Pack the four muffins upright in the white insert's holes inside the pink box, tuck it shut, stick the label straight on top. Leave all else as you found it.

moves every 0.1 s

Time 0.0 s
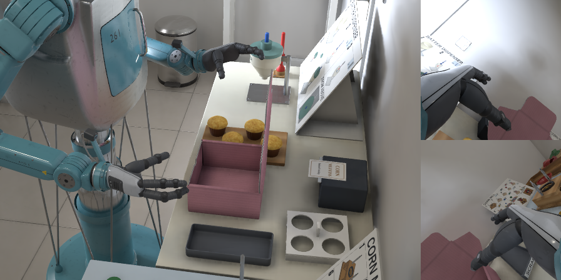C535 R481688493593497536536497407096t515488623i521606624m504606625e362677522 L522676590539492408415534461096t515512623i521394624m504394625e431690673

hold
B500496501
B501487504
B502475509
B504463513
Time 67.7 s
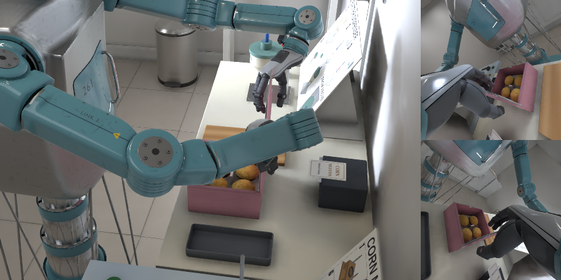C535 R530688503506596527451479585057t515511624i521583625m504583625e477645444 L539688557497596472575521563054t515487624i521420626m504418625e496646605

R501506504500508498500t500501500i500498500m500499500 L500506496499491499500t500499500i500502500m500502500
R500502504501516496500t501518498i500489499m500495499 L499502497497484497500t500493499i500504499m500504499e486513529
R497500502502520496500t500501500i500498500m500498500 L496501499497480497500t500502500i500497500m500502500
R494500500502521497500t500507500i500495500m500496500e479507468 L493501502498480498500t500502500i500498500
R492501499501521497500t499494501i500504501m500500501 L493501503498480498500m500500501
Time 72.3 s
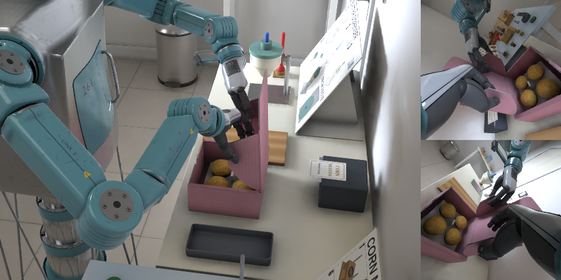C535 R518690516541591504538479590050t515515625i521579626m504580625e460659427 L524690550537591481496521598002t516466623i520451623m505448625e466658640

Lt500502501
Rt501501500 Lt499500500m500501500
Lt500496500i500492501m500494500
Lt500495500m500494501
Lt500494500
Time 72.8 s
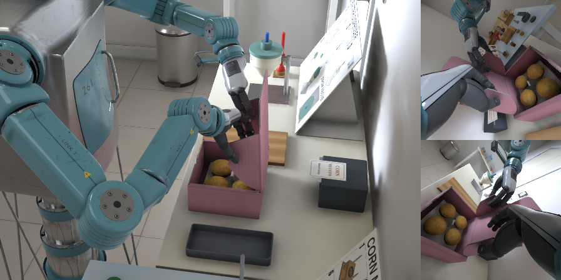C535 R518690516541591504538479590050t515515625i521579626m504580625e460659427 L524690550537591482496521598008t515467624i521444625m504444625e466658640

Lt500495500
hold
Lt500496500
hold
Lt500497499
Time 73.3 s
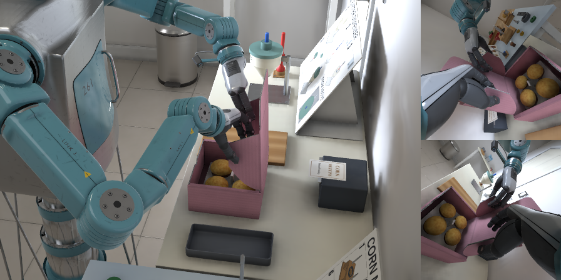C535 R518690516541591504538479590050t515515625i521579626m504580625e460659427 L524690550537591482496521598007t515464625i521441625m504442625e466658640

Lt500498499
hold
hold
Rt502501499 Lt500499499
hold
hold
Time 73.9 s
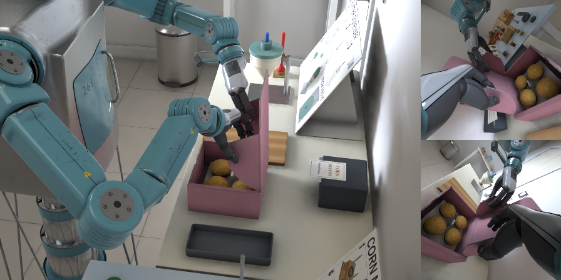C535 R518690516541591504538479590050t515514624i521579626m504580625e460659427 L524690550537591482496521598008t515464624i521441625m504442625e466658640

Lt500499499
Rt501501500
hold
hold
Rt501502501 Lt500498500
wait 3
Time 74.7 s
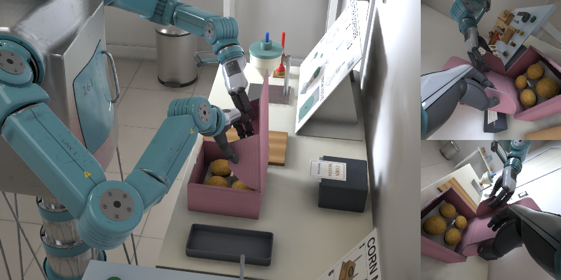C535 R518690516541591504538479590051t515514625i521579626m504580625e460659427 L524690550537591482496521598008t515465625i521441625m504442625e466658640

hold
Lt500497500
Rt500503500
hold
Lt501497499
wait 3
Lt501498499
hold
Rt501502499
hold
Lt501498500
hold
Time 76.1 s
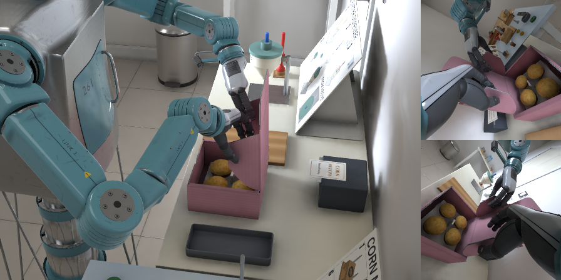C535 R518690516541591504538479590050t515514624i521579626m504580625e460659427 L524690550537591482496521598008t515464624i521441625m504442625e466658640

Rt501502500
hold
Lt501499499
hold
hold
Rt501502501
L500500500t501498500
hold
hold
Lt501497500
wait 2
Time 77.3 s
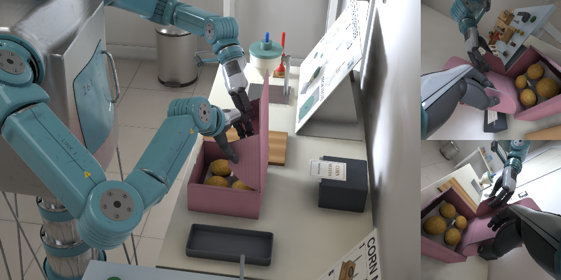C535 R518690516541591504538479590050t515514625i521579626m504580625e460659427 L524690550537591482496521598008t515465625i521441625m504442625e466658640

Rt501502499
hold
hold
Lt501498499
hold
hold
Rt501502500
R500500500
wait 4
L500500500t500499500
Rt501502501
hold
hold
hold
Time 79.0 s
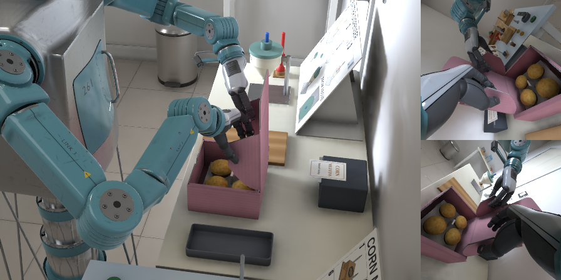C535 R518690516541591504538479590050t515514625i521579626m504580625e460659427 L524690550537591482496521598008t515465624i521441625m504442625e466658640

hold
hold
Rt501502499 Lt501498499
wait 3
Rt500502500
hold
hold
Ri500499500m501499500 Lt500499500m500501500
Rt500501500i500495500m501495500 Lt500501500i500504500m500505500
R500500499t500501500
Rt500501500i500495500m500495500 Li500505500m500506500
Rt500501500i500494500m500495500 Li500505500m500504500
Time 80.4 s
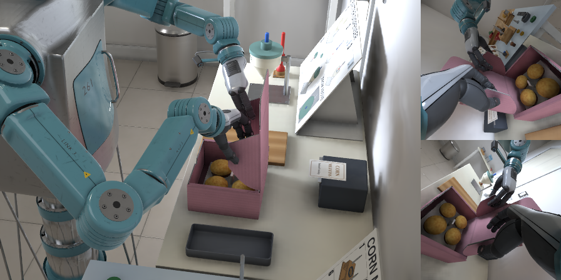C535 R518690516541591504538479590045t515514624i521574626m504574625e460659427 L524690550537591481496521598005t515467624i521446625m504447626e466658640

Ri500494500m500495500 Lt500498500i500501500m500500499
Rt500501500i500494500m500495500 Lt501492498i500503498m500501498
Ri500494500m500495500 Lt502485495i500506496m500503497
Ri500494500m500495500 Lt501489497i500504498m500502499
Rt501501500i500494500m500495500 Lm500504499
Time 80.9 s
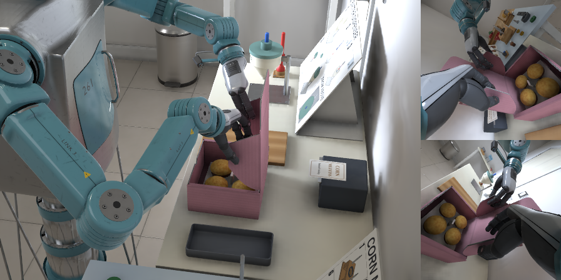C535 R518690516541591504538479590037t514513624i521564626m504566625e460659427 L524690550537591482496521598000t515463624i521450624m504448625e466658640

Ri500494500m500495500 Lt501490497i500504499m500505498
Ri500494500m500495500 Lt502488496i499506498
Ri500494500m500495500 Lt502486495i499506497m500506497
Ri500494500m500495500 Li499507497
Ri500493500m500495500
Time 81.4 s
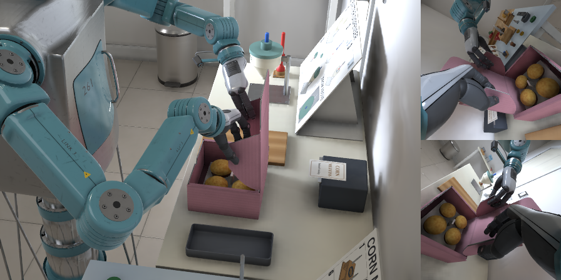C535 R518690516541591504538479590029t514513624i521555626m504559625e460659427 L524690550537591482496521598000t515463624i520450624m504448625e466658640

Rm500495500 Lm501506497
Ri500496499m500495500
Rm500495500
Rt501506500i500497499m500500499
Rt501513499i500494498m500499499
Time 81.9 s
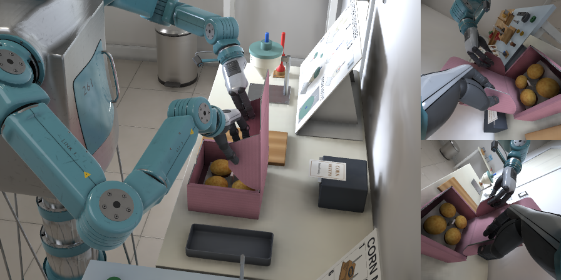C535 R518690516541591504538479590022t515515624i521550625m505553625e460659427 L524690550537591482496521598000t515463624i520451624m505448625e466658640

Rt502521497i499489496m500497498
Rt502526494i498485493m500494497
hold
Rt502519495i499491495m500493498
Lt502484494i500508497m500507497
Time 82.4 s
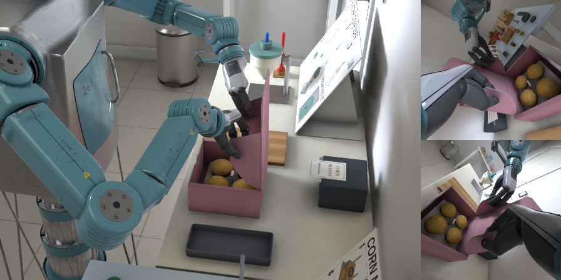C535 R518690516541591504538479590000t515529623i520541622m504547622e460659427 L524690550537591482496521598000t515463624i520450624m505449624e466658640

Rt502519495i498490495m500495500 Lt502481493i500509496
R499499500t502519494m500495498 Lt502484494i499508496
Rt502520494i499489494m501493498 Lt502486495i499506497m500506497
Rt502521493i498489494m501492497
R499500499
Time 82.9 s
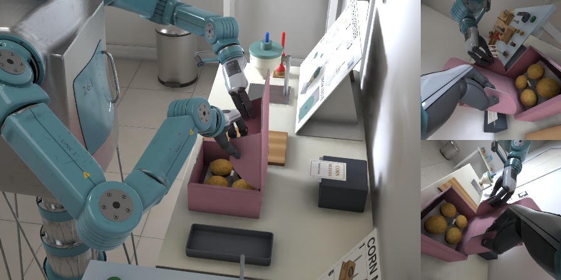C535 R518690516541591504538479590000t515530623i520542622m505545624e460659427 L524690550537591482496521598000t515463624i521451624m503449625e466658640

Lt502484494i499508496
Lt503481493i499509496m501508496
R500500499 Lt503479492i499510495
Lm502508495
R499500498 Lm502509495
Lt503480492
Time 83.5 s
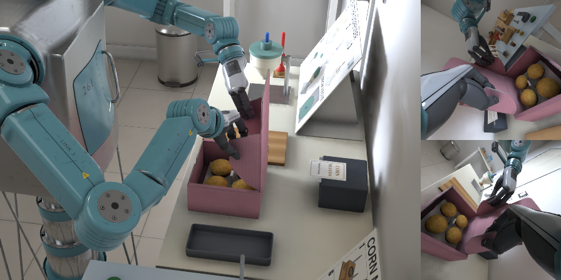C535 R518690515541591504538479590000t515530623i520541622m504546624e459659426 L524690550537591482496521598000t514463624i520451624m505449625e466658640

Lt502483494i500508496m500507496
Rt504521494m501491495 Lt502486495i500507497
Lt502483494i499508497
Lt502487496i499506498m500507497
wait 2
R497502502500501496500 L497503500500500493500t502483494i499509496m500508496
R494504505499501491500 L493505501501500485500t503480492i499510495m500509495
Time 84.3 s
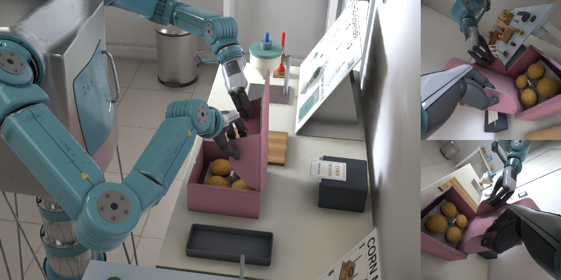C535 R517690515543590504538478590000t515530624i521541622m505545624e458659426 L524690550540590481497522598000t515463624i521451624m505449625e465658641

R491506506499501489500i498490495m500490494 L489507501501500482500t503479492
R491507507499500489500 L488509501501499482500i499510495
R490508507499500490500 L488510500501499482500t502482493i499509496
R490508507499499490500 L488510500501498482500t503480492i499510495
R490509505499499489500 L489511501500498482500
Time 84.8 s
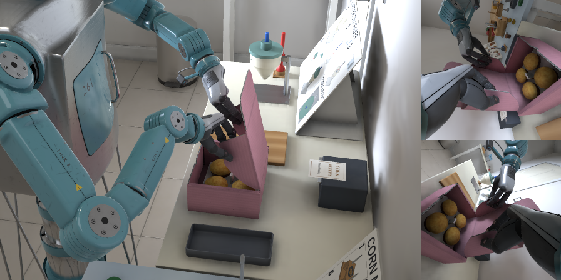C535 R513693518559581502534474590000t516529624i521542623m505544624e452668428 L519694551567573484502520598000t515463624i521451624m504449625e453663644

R490510504499499489500 L489512501500498482500
R490511502499499490500 L490512501501499482500
R490511501499498490500 L491513501501499482500
R491512501498497490500 L492514502501499482500
R491512501497497490500 L492514502501499482500
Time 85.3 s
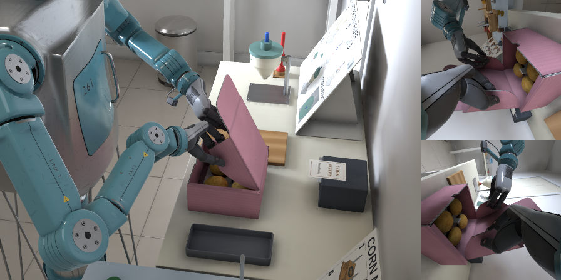C535 R508698519573568502526471592000t516529624i521542623m505543624e442675429 L514699552586548486506518598000t515463624i521451624m504450625e435673641

R492513500497496490500 L493515503502500482500
R492513499496495490500 L493515503503501481500
R492514498495494490500 L494516504504502481500
R492514498494492491500 L495516505505504481500
R493514496491490492500 L496516507507506481500
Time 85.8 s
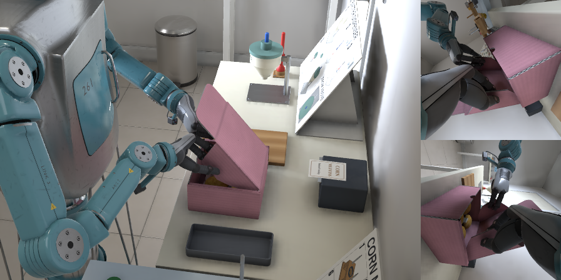C535 R504704519584554504511475596000t516529624i521542623m505543623e434678427 L511705554597518485514509599000t516463624i521451624m504450625e418680633

R494513495490490493500 L497515508508507482500
R496508496493493495500 L498510505505505488500
R499503498 L499504502502502495500
L500501500
hold
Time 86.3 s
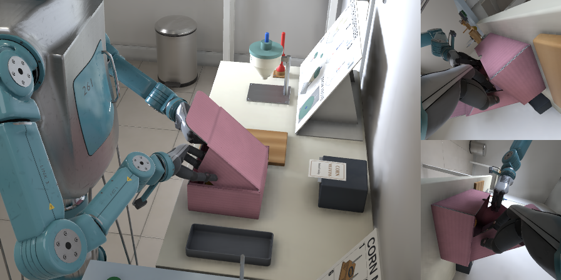C535 R503708517587549507500485599000t516530624i521542623m505543623e434676424 L510709555598502479521499598000t516463624i521451624m504450625e415681631

hold
R500500499t501511497i499495497m500496497
Rt500499500i500501500m500499500
R500500498m500501500 Lt501480492m501508495
R500500498t500498500i500501501m500501500
R500500497t500498500i500501501m500502500 Lt500483493i499508496m500507495
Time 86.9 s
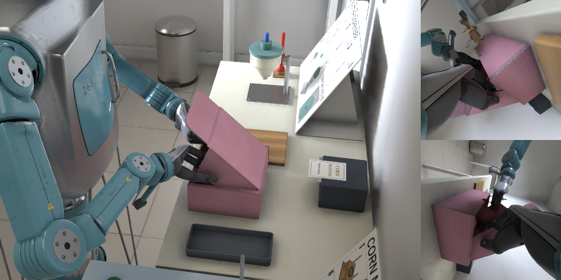C535 R503708517587549507500485599003t516528624i522545624m506546624e434675424 L510709555598503479521499598000t515463624i521451624m506450624e416681631

R500500497t500497500i500501501m500502500 Lt501481492i498510495
R499500498t500494500i501513501m500513501 Lt500483493i498508496m499507496
R497500498t500490500i500527500m499524500 Lt500487496i499506498m500506497
R492500500t500486500i500528499m499524500
R485499502t499484500i499525500m499518500
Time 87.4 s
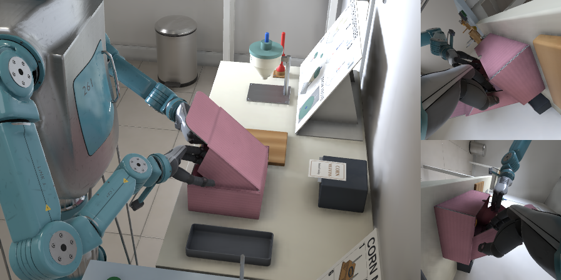C535 R500708516587549507500485599041t516515624i522572624m505570625e432675423 L510709555598503479521499598000t514463624i520450624m504450624e415681631

R474498503t499483500i499518500m499519500 Lt501486495
R467498501i499513501m499515500e481502495
R466498492t500494500
R472497480500500501500t501500500m500504500
R486490466503500506500t500503500
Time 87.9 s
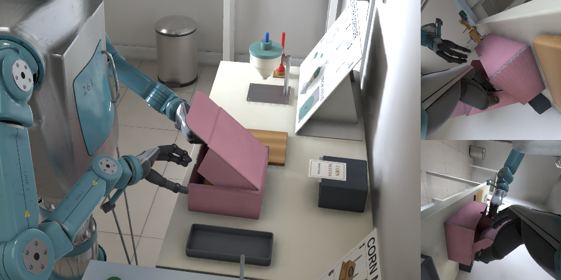C535 R485706511586550508500484599070t515502624i521587625m504587625e422674418 L510709555598502479521499598000t515463624i520450624m504450624e415681631

R502481457507500512500t500504500
R517473457510501517500
R526468463512501520500t500502500
R532465481512501520500
R535465498512501520500
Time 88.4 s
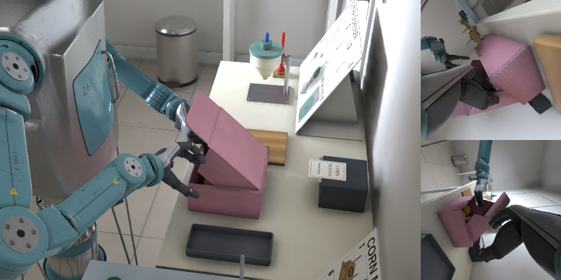C535 R495692495567572518509467594067t515506624i521588625m504587625e427649402 L510709555598502479521499598000t515463624i520450624m504450624e415681631

R533465516512501519500
R529465529511501518500
R523467539510501517500
R518469544509500515500e548486525
R512471547508500514500e544491528
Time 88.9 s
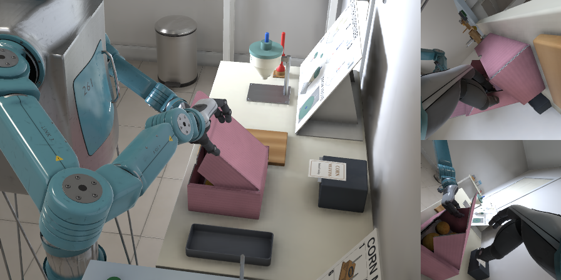C535 R507675513543585532522456587067t515506624i521588625m504587625e452638409 L510709555598502479521499598000t515463624i520450624m504450624e415681631

R507474549508501513500e539496531
R502477551508501513500e534503534
R499479551508501513500
R493484551508500513500
R488488551508500511500
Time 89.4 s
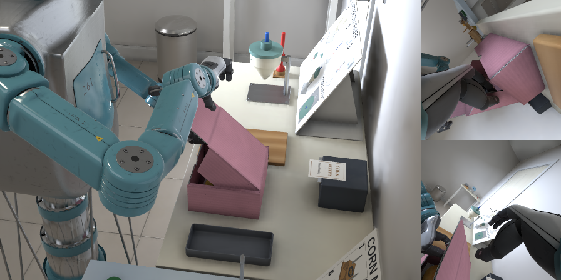C535 R505665540522587544534451580067t515506624i521588625m504587625e470639427 L510709555598502479521499598000t515463624i520450624m504450624e415680631

R484494544505500507500
R484500534502501503500 Lt500487495i500507496
R489501520
R495501508
R499500501
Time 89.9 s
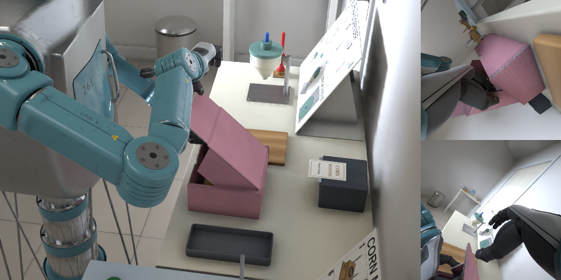C535 R500664553518587546538450578067t515506624i521588625m504587625e475646440 L510709555598502479521499598000t515463624i521450623m504450624e415680631

hold
R500500500
R499502500
R494509501
R489516501500499500500
R487520502
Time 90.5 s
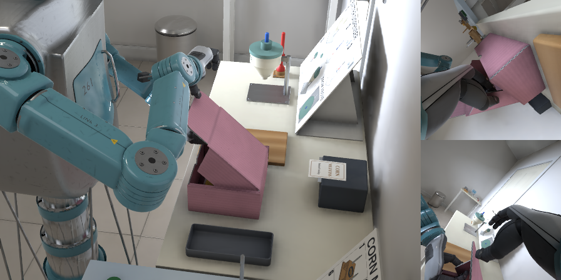C535 R497668553518587547537450578067t515506624i521588625m504587625e473649440 L510709555598502479521499598000t515463624i521450623m504450624e415680631

R489522502
R492524501
R496524500501502500500
R500525499502506500500e484525500
R503526497504509500500t500497500e479531501
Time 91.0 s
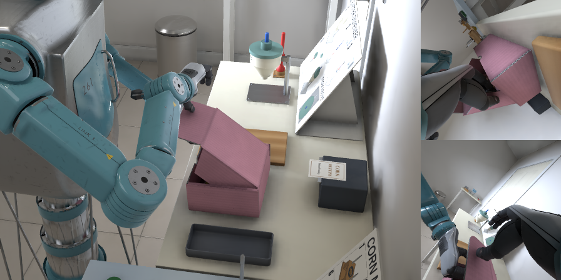C535 R494679554519586547539449577064t516509624i521588625m504587625e468660440 L510709555598503479521498598000t515463624i521450623m504450624e415681631

R507525496506512500500t499496500
R510523495506513500500
R511521495504510500500t499496500
R510516496502506500500t499496500
R504505499501503500500
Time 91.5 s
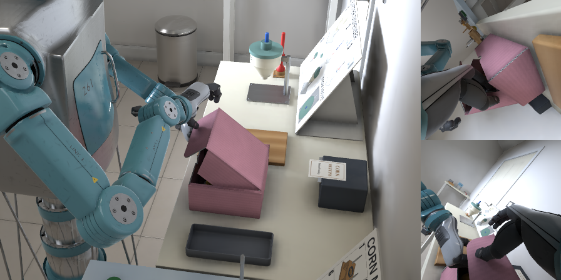C535 R498689552527582550552444565066t516507625i521588625m504587625e456673442 L510709555598502479521499598000t515463624i521450623m504450624e416681631

R498495500
R494489501t498497500
R495490501
R497494501
Rt498499499
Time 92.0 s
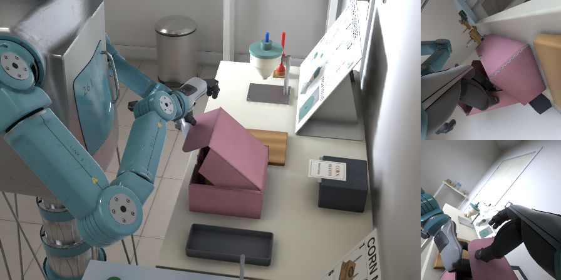C535 R497685552528582550552444564068t515505625i521588625m504587625e456673442 L510709555598502479521499598000t515463624i521450623m504450624e415681631

hold
Lt498487495
Rt498500500
Lt499488496i499506498
L500500501t500495499i499503499m501503499
Rt498501500 L500500502t501500500i500500499m500499500
Lt500501500i500499500
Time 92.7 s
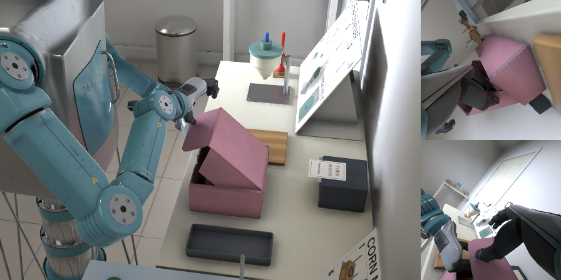C535 R496685552528582550552444564067t515506624i521588625m504587625e456673442 L510709556598502479521499598000t515464624i521450624m504449625e415681631

L500500502t500502500i501498500m499498500
L497500503t500502500i500498500m500498500
L492499503t500504500i500497500m500497500
L481499505t500509500i500488500m500485500
L470498506t500514500i500479500m500483499
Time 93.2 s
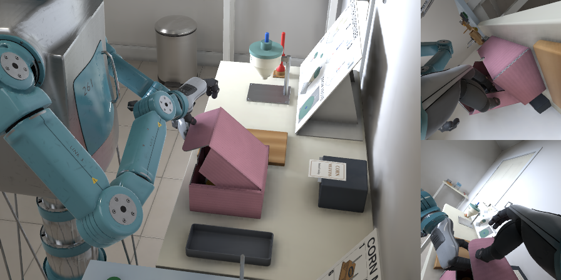C535 R496685552528582550553444564067t515506624i521588625m504587625e456673442 L507708557598502479521498598011t515469624i521444624m503443625e412679632

L467498512t500516500i500479501m501480500
Rt498501500 L471497518t500510500i500487501
L486496527
L504493534m500498500
L520491530497497506500
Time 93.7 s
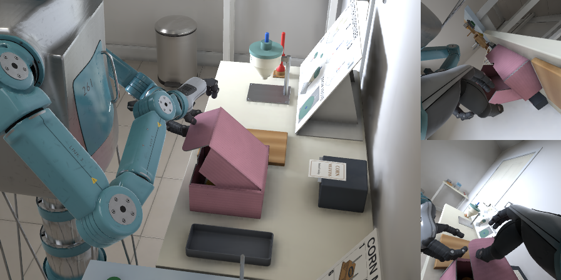C535 R496685552528582550552444564066t515506624i521588625m504587625e456673442 L496706569598503479522498598045t515483624i522424625m504423625e401671638

Rt499500500 L528489519493493514500
L531490509491491520500
L529492503490490523500
L529494499489490524500
L529495496488490524500
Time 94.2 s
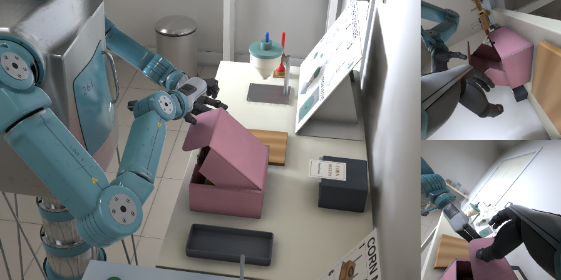C535 R496685552528582550552444564066t515506624i521588625m504587625e456673442 L511703574594534490504519598045t515483624i522424625m504423625e415667645

L530496494489490524500
L531497492489490524500
Rt500500501 L531498490489490524500
L530500488489490524500
L528501486489491525500e541504488
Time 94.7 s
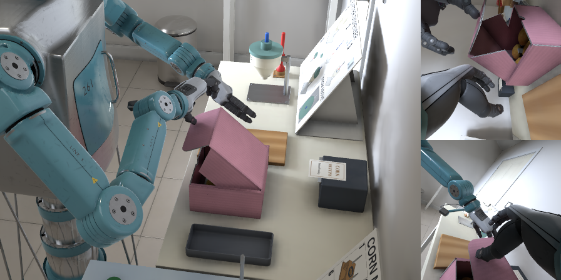C535 R496685552528582549552444564066t515507625i521588625m504587625e456673442 L526703570572569495474533591045t515483624i522424625m504423625e437668646

L528502485489491524500e539506483
L526504483489490524500
Rt500500499 L524506482489490524500
L520507481489490524500
Rt500499499 L517508481489490524500
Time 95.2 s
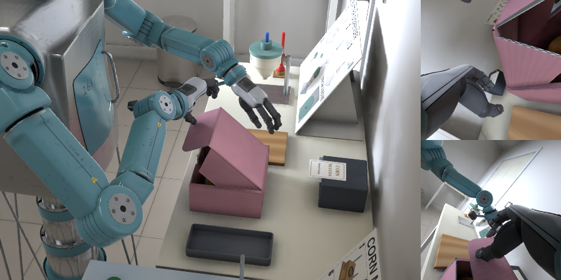C535 R496685552528582549552444564066t515507625i521588625m504587625e456673442 L538707561537592489444532577045t515483624i522424625m504423625e455672635

L512515482491492519500
L507523484494495512500
L500528489497498506500
L494528495
R501504497502502500500 L490521498
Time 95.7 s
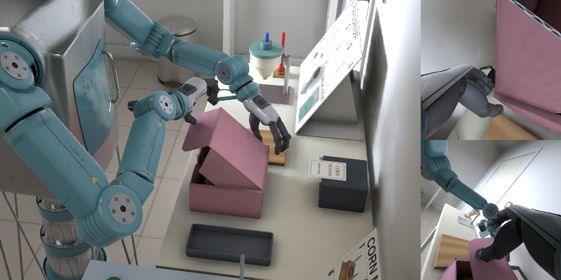C535 R496685552528582550552444564066t515506624i521588625m504587625e456673442 L540718553518597482432526569045t515483624i522424625m504423625e460676625

R502508493503505500500 L487511498
R504512491503506500500 L489504498
R507514492502505500500
R510515494t498498500
R512515496t497498500
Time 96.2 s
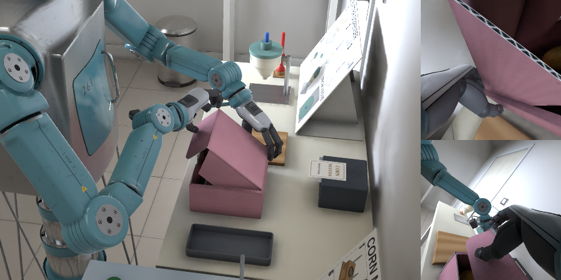C535 R499691549531580551557442558065t517507624i521588625m504587625e450678441 L536721553519597482432526569045t515483624i521423625m504423625e457678626

R514513497t496498500 Li499501500
R515511497
R512507497t495499500
Ri500499500
hold
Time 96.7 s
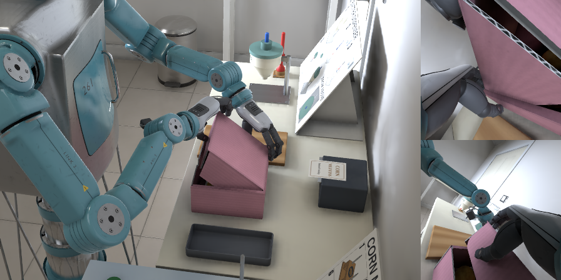C535 R505695548531580551557442558067t516506624i521588625m504587625e451677441 L536721553519597482432526569046t515483624i520422625m504423625e457678626

Rt496500500 Li501502500
Rt496500500
R500502499
R499508496501499500500
R497514494 Li500503500
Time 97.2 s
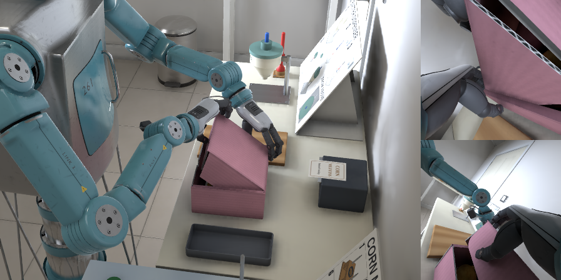C535 R504697547531580551557441557067t515506625i521588625m504587625e450677440 L536721553519597482432526569046t515483624i521422625m504423625e457678626

R495518494500499500500
R494519497t499501500i500498500m500499500
R493518499499500500500t500505500i500495500m500498500
R493515500498501502500t500506500
R494508500495504505500t500506500i500494500m500498500e502500503
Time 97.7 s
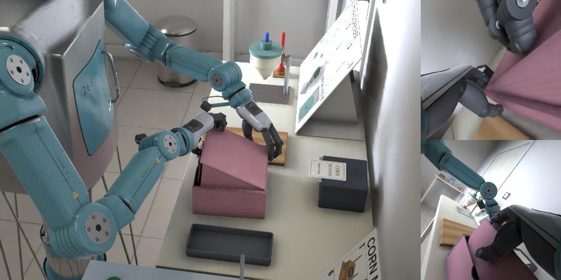C535 R501705545530582550559444558064t516508625i521588625m504586625e444681440 L536721553519597482432526569045t515483624i521423625m504423625e457678626

R495503499492506508500t500506500i500494500m500498500e508498505
R496501498490508510500i500494500m500498500e511498508
R494504497490508512500m500497500 Li501502500
R495507497490507512500t499494499i500502500m500503500
R496511497491506511500m500504500
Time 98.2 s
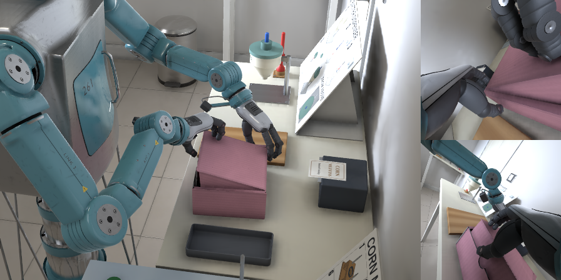C535 R498708544518593532575466557060t516510624i521586625m504586625e449680444 L536721553519597482432526569045t515483624i522424626m504423625e457678626

R499515497493504508500t499494500i500504500 Li499500500
R500518498496503505500m499502500
R501519499498502503500i500500501
R500517500i500499500 Li500499500
R500510500m500499501
